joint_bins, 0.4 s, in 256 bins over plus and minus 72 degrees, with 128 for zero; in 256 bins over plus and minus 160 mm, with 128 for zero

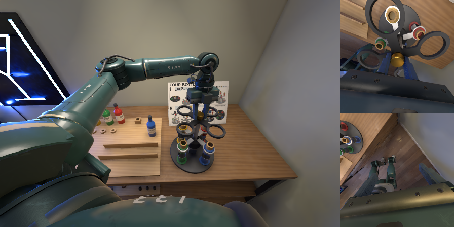R joints -6 125 39 117 -45 96 -136, 310 -278 460, 0 0 -100, 0 -100 0, 110. L joints 95 31 -88 88 -77 94 -81, 479 115 278, -12 -10 -99, 66 -75 -1, 32. Torso joints 439. Base. Head 30 40. Camera 103 43 596, 66 38 -64, 50 -87 0

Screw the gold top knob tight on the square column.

128 128 128 128 128 128 128 255 129 122 127 125 124 137 45 56 127 128 128 128 128 128
